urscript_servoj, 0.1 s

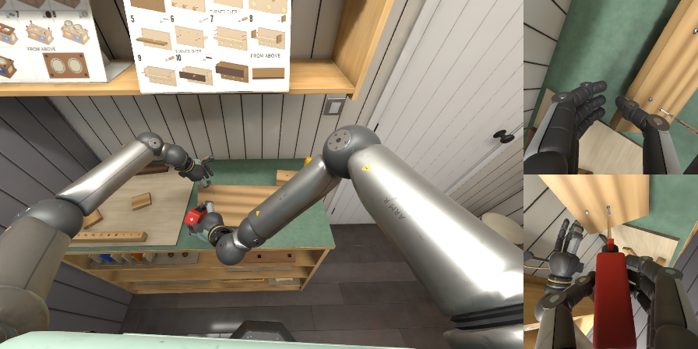R joints 91 -10 -137 102 9 -62 -16, 477 236 1061, 66 62 -42, -69 29 -66, 35, tips 0 -27 144, 23 29 146, 0 27 146, -23 24 146. L joints 55 42 -54 75 -65 -24 126, 685 268 1010, 37 -20 -91, -87 -42 -26, 13, tips 0 16 145, 23 -15 146, 0 -15 146, -23 -15 146. Torso joints 917. Base. Head 2 47. Camera 137 6 1643, 68 3 -73, 4 -100 0
servoj([1.5803, -0.1830, -2.3877, 1.7886, 0.1500, -1.0787, -0.2797]) # right
rq_move(183) # right
set_thumb([0.000, -0.027, 0.144]) # right
set_index([0.023, 0.029, 0.146]) # right
set_middle([0.000, 0.027, 0.146]) # right
set_ring([-0.023, 0.024, 0.146]) # right
servoj([0.9514, 0.7262, -0.9396, 1.3027, -1.1419, -0.4125, 2.2033]) # left
rq_move(228) # left
set_thumb([0.000, 0.016, 0.145]) # left
set_index([0.023, -0.015, 0.146]) # left
set_middle([0.000, -0.015, 0.146]) # left
set_ring([-0.023, -0.015, 0.146]) # left
set_torso([0.917])
set_base([0.000, 0.000, 0.0000])
set_head([0.0403, 0.8199])

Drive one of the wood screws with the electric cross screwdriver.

servoj([1.5819, -0.1826, -2.3864, 1.7909, 0.1475, -1.0788, -0.2783]) # right
rq_move(214) # right
set_thumb([0.000, 0.013, 0.124]) # right
set_index([0.023, 0.005, 0.139]) # right
set_middle([0.000, 0.002, 0.138]) # right
set_ring([-0.023, 0.002, 0.138]) # right
servoj([0.9498, 0.7270, -0.9399, 1.3046, -1.1405, -0.4127, 2.2032]) # left
rq_move(222) # left
set_thumb([0.000, 0.019, 0.146]) # left
set_base([0.000, 0.000, 0.0002])
set_head([0.0378, 0.8202])
